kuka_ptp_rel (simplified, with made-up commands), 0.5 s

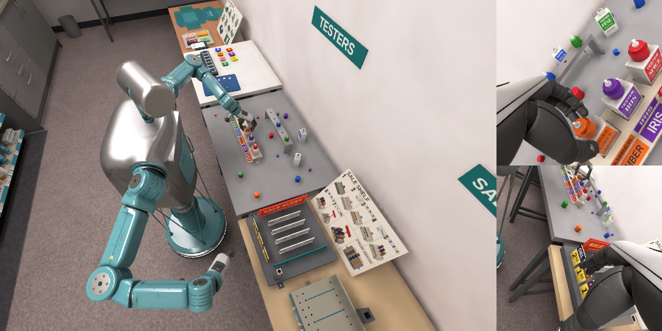R joints 124 116 -114 108 113 -80 -67, 280 -484 188, 0 0 -100, 51 86 0, 96, tips 15 -12 123, 21 106 124, 4 106 125. L joints 82 73 -102 124 36 -53 68, 441 300 96, -1 1 -100, -100 7 1, 36, tips 14 -22 124, 24 -72 125, 6 -72 125. Torso joints 343. Base. Camera 380 -660 1114, 3 56 -83, 100 -9 -2

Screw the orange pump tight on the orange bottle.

R: PTP_REL {A1 -0.02, A2 0.12, A3 0.11, A4 0.18, A5 -0.05, A6 -0.04, A7 0.09}
L: PTP_REL {A1 -6.05, A2 -15.74, A3 8.67, A4 -3.12, A5 2.46, A6 -40.45, A7 44.39}
L: GRIP(35.7)
